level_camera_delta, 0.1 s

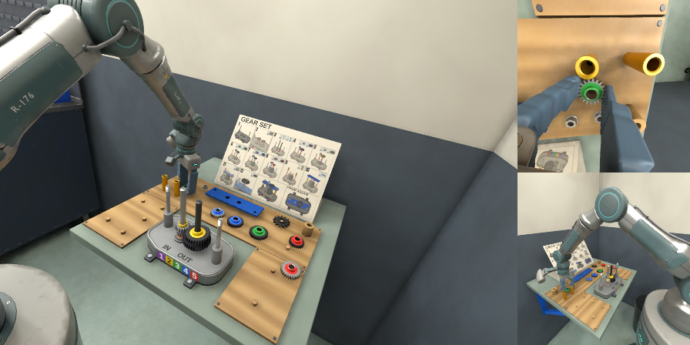R -207 491 771, -6 100 5, -70 -8 71, 38. Base. Camera 503, 7 45 89, 99 -16 0

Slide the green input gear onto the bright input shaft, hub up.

R503458496500503500489
